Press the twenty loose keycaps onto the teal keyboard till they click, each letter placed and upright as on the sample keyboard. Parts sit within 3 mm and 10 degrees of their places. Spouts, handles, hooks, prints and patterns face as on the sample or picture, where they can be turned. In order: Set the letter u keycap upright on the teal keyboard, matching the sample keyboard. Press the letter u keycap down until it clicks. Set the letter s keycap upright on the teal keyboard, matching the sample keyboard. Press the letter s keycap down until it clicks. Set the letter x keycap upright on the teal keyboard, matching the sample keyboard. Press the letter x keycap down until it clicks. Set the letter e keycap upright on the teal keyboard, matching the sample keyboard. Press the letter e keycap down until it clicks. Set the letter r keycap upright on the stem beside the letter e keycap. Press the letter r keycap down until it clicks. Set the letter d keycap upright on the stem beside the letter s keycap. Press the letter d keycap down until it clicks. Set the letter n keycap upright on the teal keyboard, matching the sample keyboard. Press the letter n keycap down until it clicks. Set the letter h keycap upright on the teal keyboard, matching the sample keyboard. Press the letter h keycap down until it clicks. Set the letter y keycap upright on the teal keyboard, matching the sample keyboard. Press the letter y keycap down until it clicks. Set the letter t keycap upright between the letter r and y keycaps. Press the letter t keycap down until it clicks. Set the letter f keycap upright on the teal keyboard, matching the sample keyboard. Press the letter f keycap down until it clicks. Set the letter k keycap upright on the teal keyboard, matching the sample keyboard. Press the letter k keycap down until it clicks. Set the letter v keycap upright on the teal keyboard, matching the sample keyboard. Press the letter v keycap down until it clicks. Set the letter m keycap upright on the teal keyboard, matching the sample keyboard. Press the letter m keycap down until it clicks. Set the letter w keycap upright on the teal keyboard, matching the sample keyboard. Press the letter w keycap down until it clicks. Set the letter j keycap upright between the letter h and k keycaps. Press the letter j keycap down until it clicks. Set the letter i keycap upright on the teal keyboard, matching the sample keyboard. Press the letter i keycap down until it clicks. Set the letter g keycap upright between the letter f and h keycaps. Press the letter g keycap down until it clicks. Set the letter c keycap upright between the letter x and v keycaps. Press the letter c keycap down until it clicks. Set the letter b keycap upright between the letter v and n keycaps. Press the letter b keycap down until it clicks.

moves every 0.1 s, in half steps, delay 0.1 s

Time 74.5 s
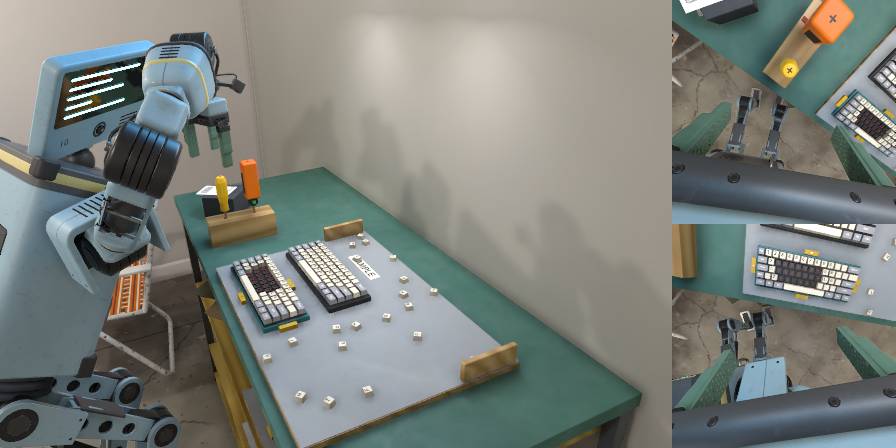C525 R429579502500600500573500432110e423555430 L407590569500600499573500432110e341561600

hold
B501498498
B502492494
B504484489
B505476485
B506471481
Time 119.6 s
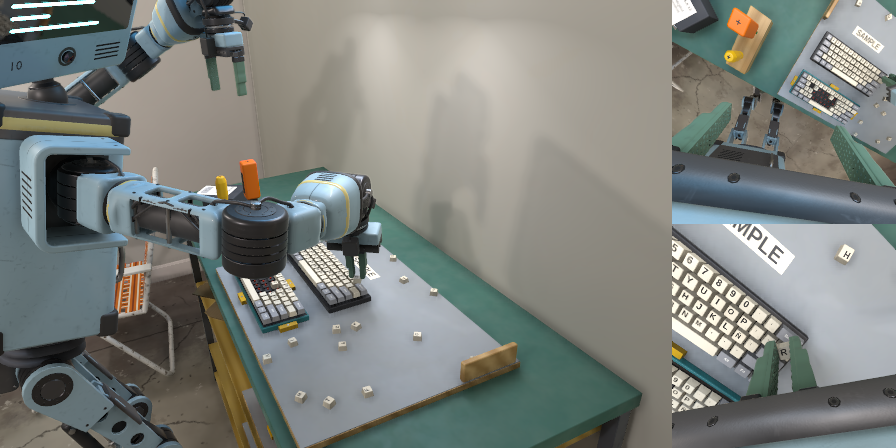C525 R498644489506599515593500463014e464581411 L434553546500600499565499424110e372532576

R382486549501560502500
R382498549499560503500
R383508548500560500500
R388516548500558500500e521520565
R400526541501550502500e518524569
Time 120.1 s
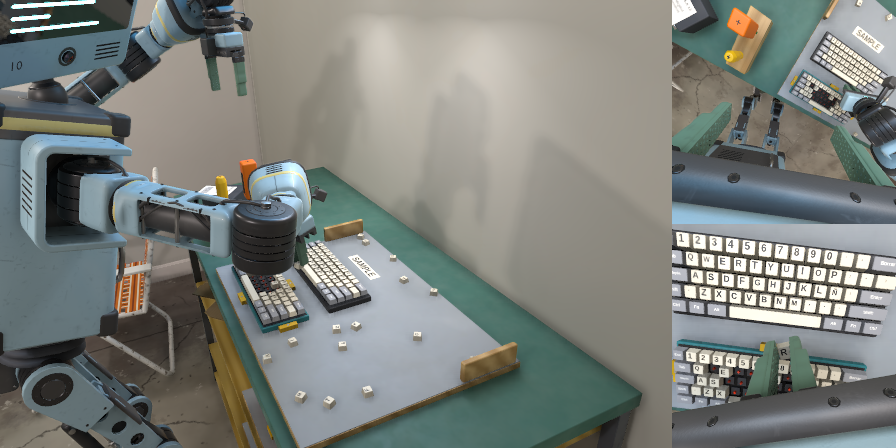C525 R469644501512599510564500423014e467584418 L434553546500600499565499424110e372532576

R420528532501542502500e512526560
R444526521501530502500
R467514515502518499500
R485508505
hold
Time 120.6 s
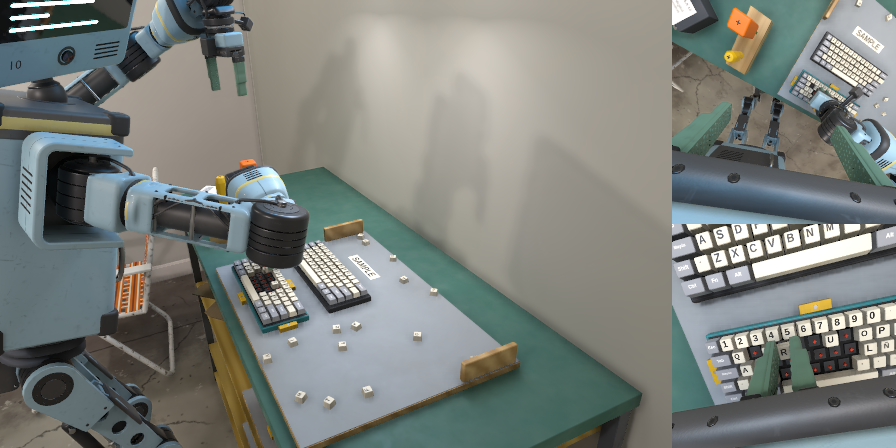C525 R452649508514599507539501408014e470590433 L434553546500600499565499424110e372532576

hold
R501506502
R501512502
R500516500
R500512500
R500508500
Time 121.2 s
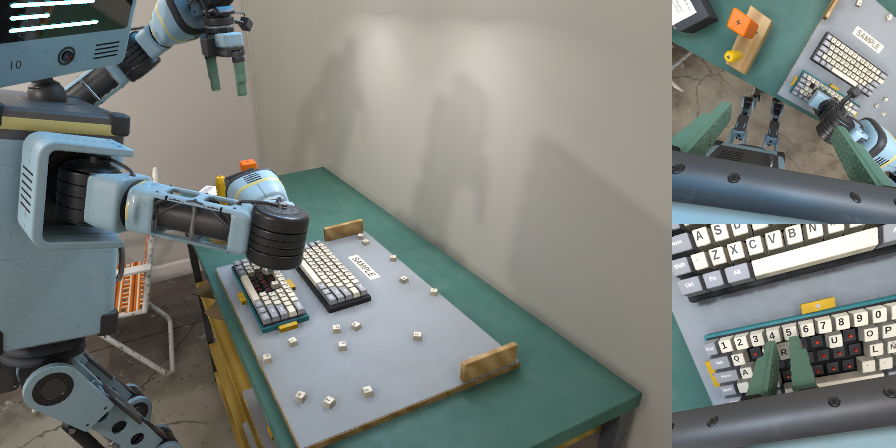C525 R452651509514599507539501408014e470591433 L434553546500600499565499424110e372532576

hold
hold
R500500500500500500514
hold
hold
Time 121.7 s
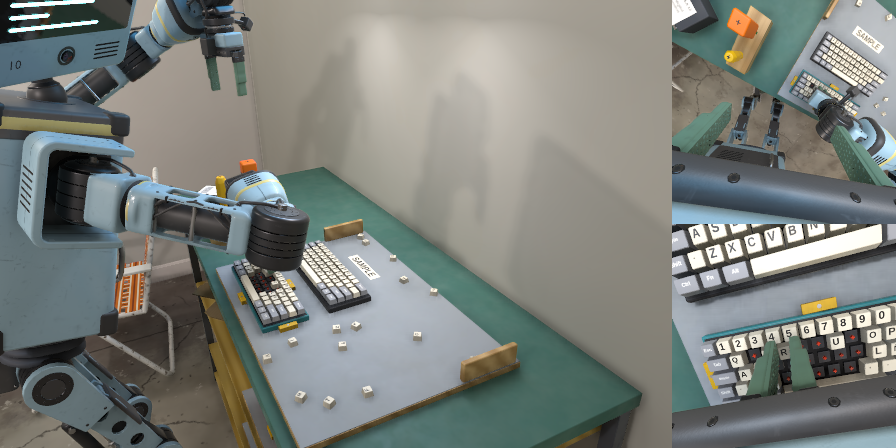C525 R452652508514599507539501408019e470592433 L434553546500600499565499424110e372532576

hold
hold
hold
R498496505501498502500
R494492511503498503500
R492492521509500505500
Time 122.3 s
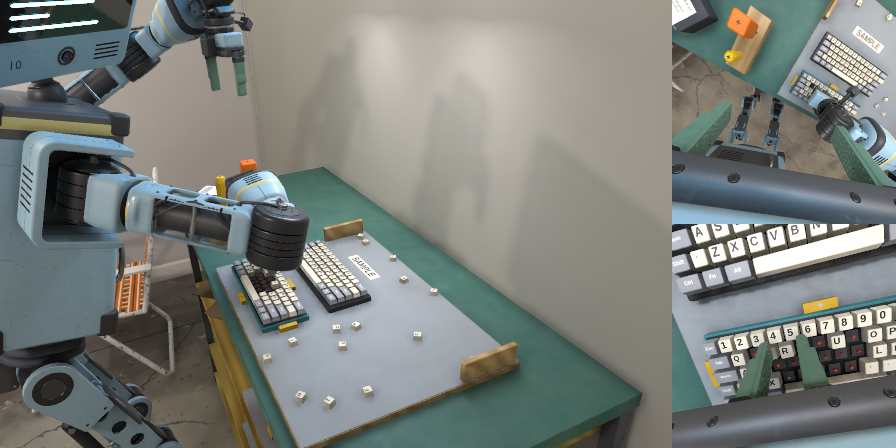C525 R452651510513599508540502408028e470591433 L434553546500600499565499424110e372532576

R489498529513498505500
R491510519
R498522505503500501500
R499530498
R501540497
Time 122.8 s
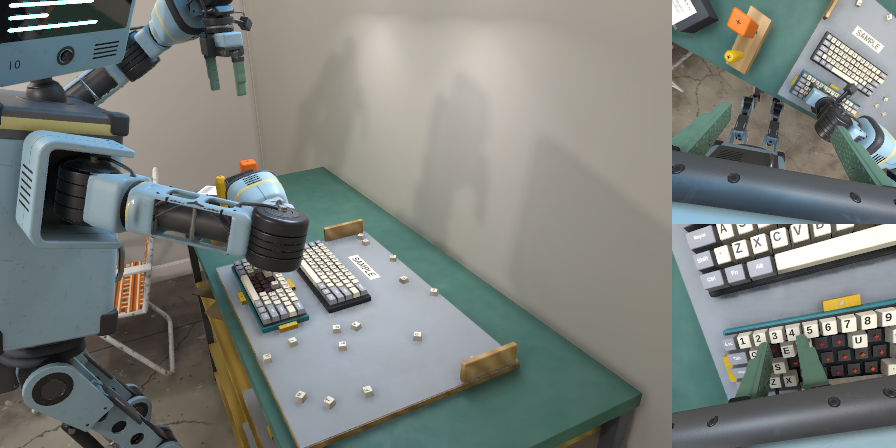C525 R450652514511598514540509409028e470593434 L434553546500600499565499424110e372532576

R500540496
hold
hold
R501538497
R501534497
R500516500
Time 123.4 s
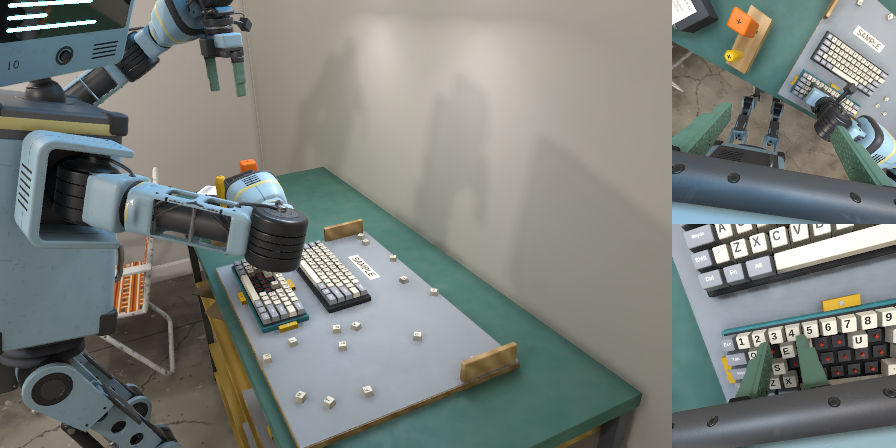C525 R450652514512598513540508409028e470593435 L434553546500600499565499424110e372532577

R503498501
R515490504503494501500
R533486509504488498500
R556486512502480499500e502476490
R580488517499472498500
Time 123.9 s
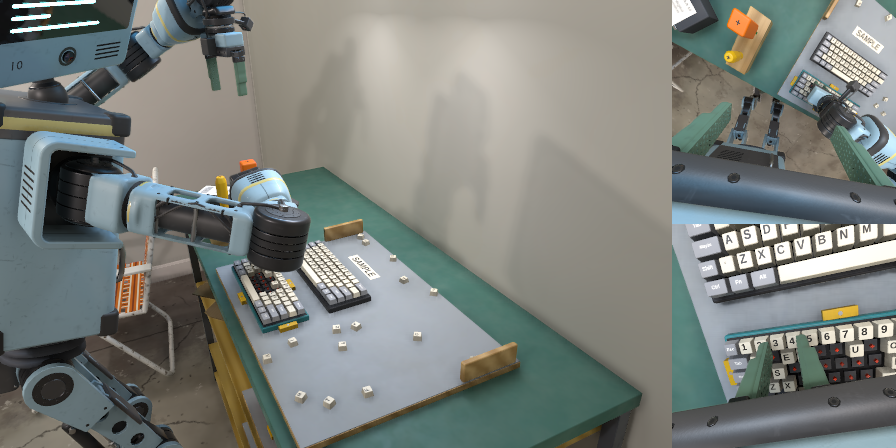C525 R454651514511598514544508411028e470592434 L434553546500600499565499424110e372532576

R601494520498464496500
R611498523500460496500
R616500525500460496500
R616500525500460496500
R616502525499458494500e507492534
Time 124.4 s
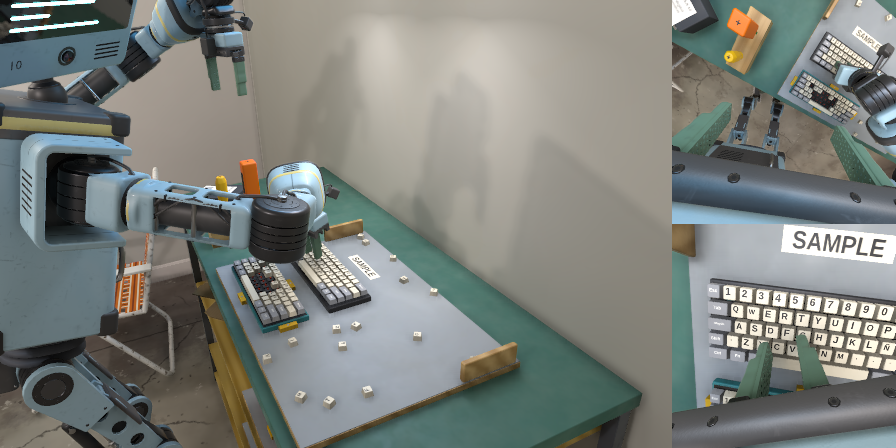C525 R481649520509598517571506430028e471588435 L434553546500600499565499424110e372532576

R616500525501458493500e506492543
R614500524502458495500
R609502523502460495500
R597512520500464496500
R583518520503470497500
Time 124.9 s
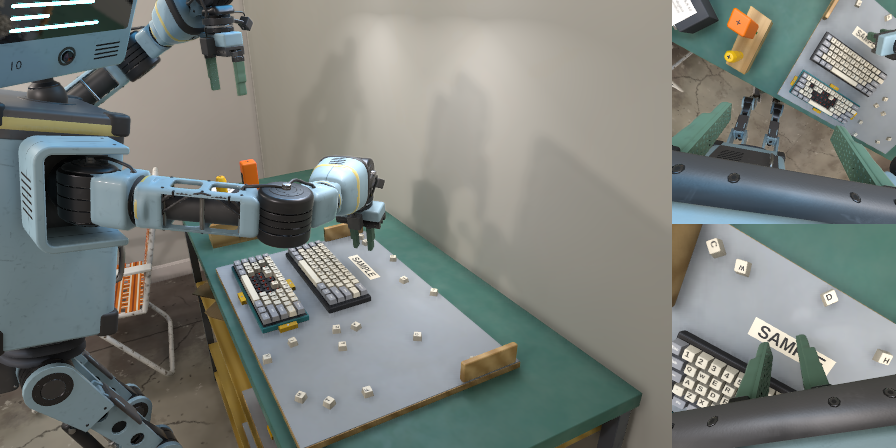C525 R513649525506598521592503461028e472587447 L434553546500600499565499424110e372532576

R565526517503476497500
R547534512501482497500
R526532508499490498500
R508526503499496498500
R500516500
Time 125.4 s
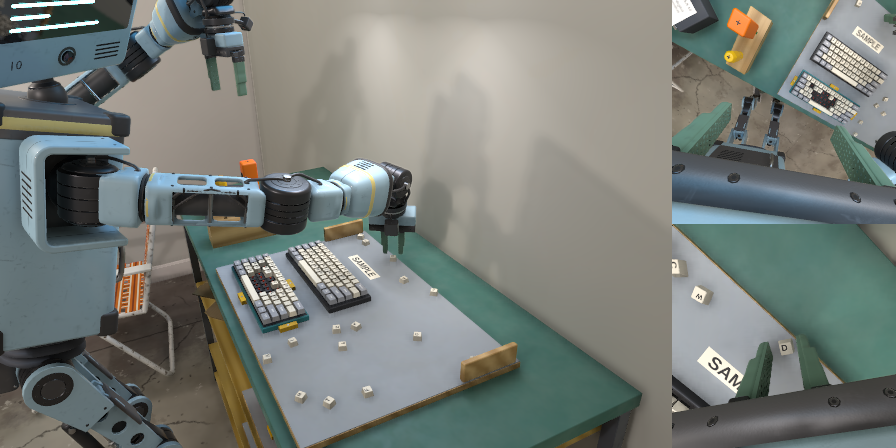C525 R529656528504597523598501480028e469590466 L434553546500600499565499424110e372532576

R500508500
hold
hold
hold
hold
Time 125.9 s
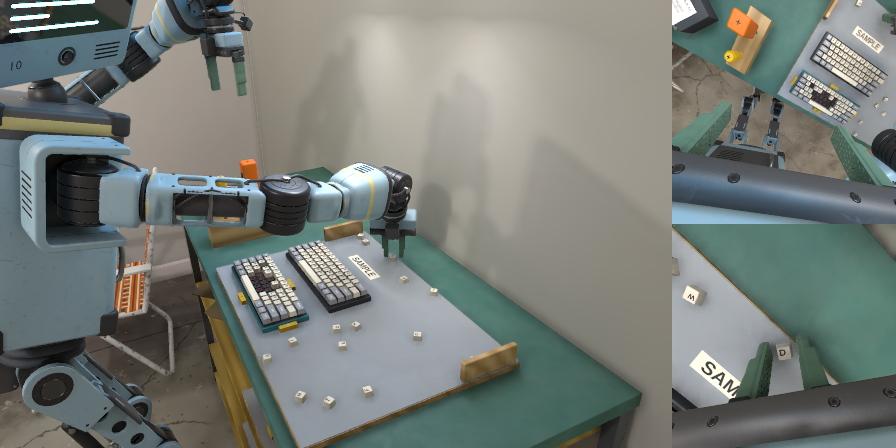C525 R529658528504597523598500481028e469591467 L434553546500600499565499424110e372532576

R499500498500500500482
hold
hold
hold
R496500500
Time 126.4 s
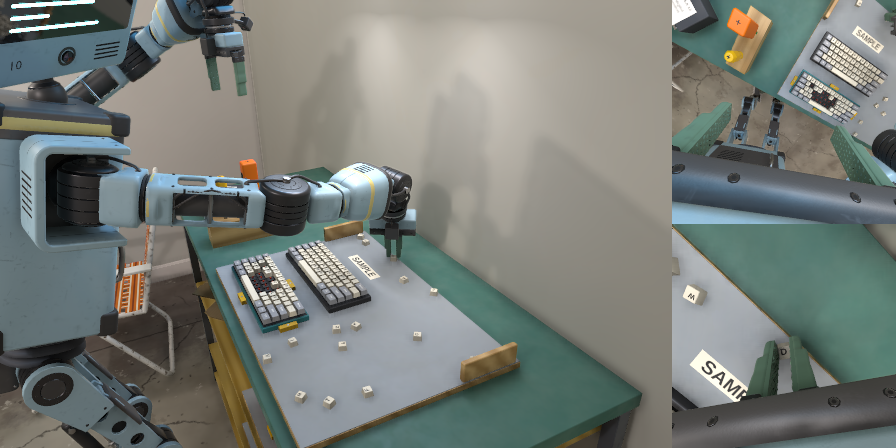C525 R529658528504597523598500481014e469591466 L434553546500600499565499424110e372532576

R483494497500506500496
R468484492500512500504
R450476487500518500500e514484428
R437472482500522500500
R426470481500524500500
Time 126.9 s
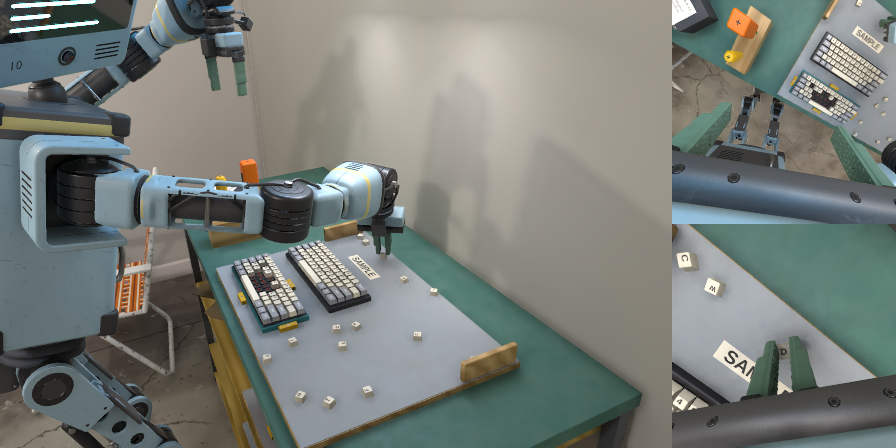C525 R521654526507597523596500470014e471590456 L434553546500600499565499424110e372532576

R411472478499530503500
R399472475499534503500
R388478471498538501500
R381486470500540500500e497490453
R377494470501542502500e495494465
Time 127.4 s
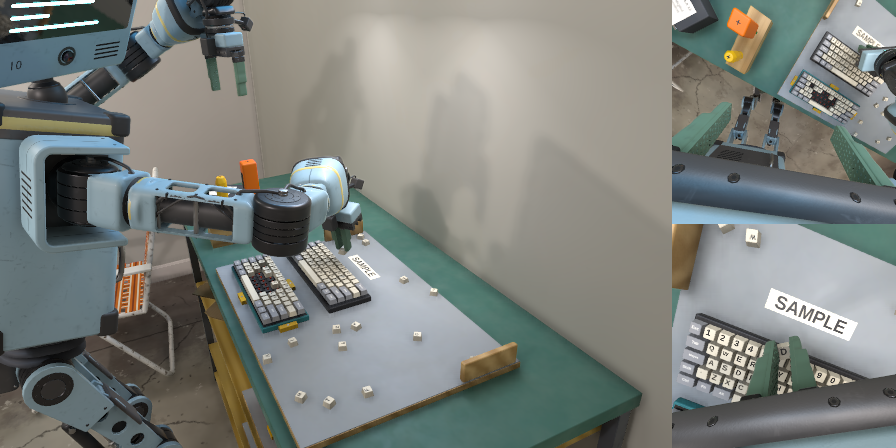C525 R494646520514597519582500443014e471586437 L434553546500600499565499424110e372532576

R379500469499542503500e495502480
R378500472499542503500
R379504471501542502500
R389508473500538500500
R403514475500534500500
